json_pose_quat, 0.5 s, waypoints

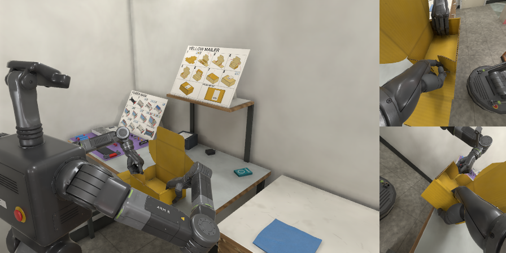R 440 -184 15, 3 15 -99, 13 98 15, 2, tips 18 44 121, 23 62 125, 4 60 124, -12 59 120, -28 58 109. L 474 92 27, -41 0 -91, -25 96 11, 0, tips 33 -78 94, 28 -108 122, 5 -40 64, -10 -37 59, -22 -38 54. Base. Camera -376 -771 720, 80 50 -34, 53 -85 0
{"right": {"position": [0.440, -0.184, 0.015], "rotation": [0.012, 0.064, 0.995, 0.074], "gripper": 0.002, "thumb": [0.018, 0.044, 0.121], "index": [0.023, 0.062, 0.125], "middle": [0.004, 0.060, 0.124], "ring": [-0.012, 0.059, 0.120], "little": [-0.028, 0.058, 0.109]}, "left": {"position": [0.474, 0.092, 0.027], "rotation": [0.207, 0.133, -0.969, -0.030], "gripper": 0.000, "thumb": [0.033, -0.078, 0.094], "index": [0.028, -0.108, 0.122], "middle": [0.005, -0.040, 0.064], "ring": [-0.010, -0.037, 0.059], "little": [-0.022, -0.038, 0.054]}, "base": [0.000, 0.000, 0.000]}

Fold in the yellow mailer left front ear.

{"right": {"position": [0.436, -0.185, -0.007], "rotation": [0.005, 0.062, 0.996, 0.061], "gripper": 0.000, "thumb": [0.020, 0.067, 0.109], "index": [0.020, 0.042, 0.117], "middle": [0.004, 0.053, 0.121], "ring": [-0.012, 0.058, 0.120]}, "left": {"position": [0.434, 0.069, 0.039], "rotation": [0.343, 0.174, -0.914, -0.126], "index": [0.029, -0.111, 0.120], "ring": [-0.010, -0.038, 0.059], "little": [-0.022, -0.037, 0.055]}}
